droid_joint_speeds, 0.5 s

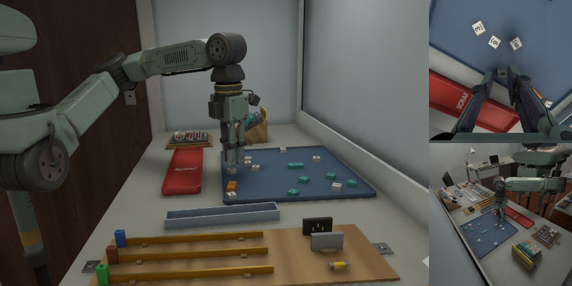R joints -75 112 75 111 64 95 -68, 637 105 48, 0 1 -100, 47 -88 -1, 25. Torso joints 504. Base. Camera 561 -579 288, 5 96 -29, 100 -7 -6

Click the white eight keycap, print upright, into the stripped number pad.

[0.02, -0.02, 0.02, 0.01, 0.02, -0.02, 0.01, 0.79, 0.000, 0.000, 0.000, 0.000]
